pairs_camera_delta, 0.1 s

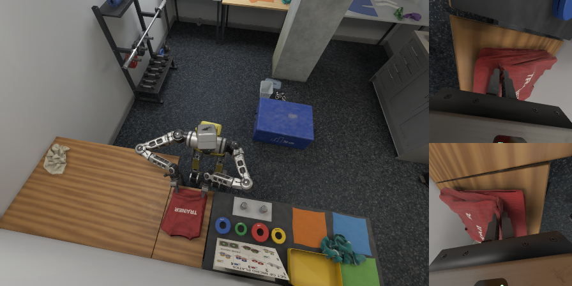R -294 378 1465, 6 91 42, 12 -42 90, 8. L -90 412 1452, -24 87 44, -12 42 -90, 7. Base. Camera 2361, 2 -48 -87

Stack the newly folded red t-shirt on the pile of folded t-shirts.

R: position x=+2 y=-6 z=+8 rotation rx=+0.6 ry=-0.1 rz=+0.1 grip=-4 | L: position x=+1 y=-7 z=+9 rotation rx=+0.7 ry=+0.1 rz=-0.1 grip=-2
